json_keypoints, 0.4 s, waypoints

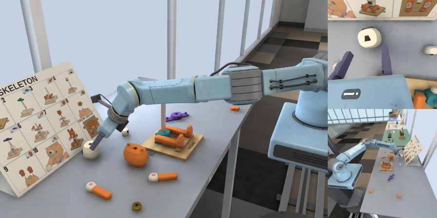R 688 425 74, 56 13 -82, 23 -97 0, 72. Camera 103 1110 599, 41 -80 -44, -89 -46 0
{"arm": {"points": [621.1, 409.5, 172.3, 677.2, 470.2, 73.9, 698.3, 380.8, 73.7]}}

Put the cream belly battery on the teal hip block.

{"arm": {"points": [653.3, 421.9, 122.2, 708.8, 483.2, 23.8, 730.9, 394.1, 23.6]}}
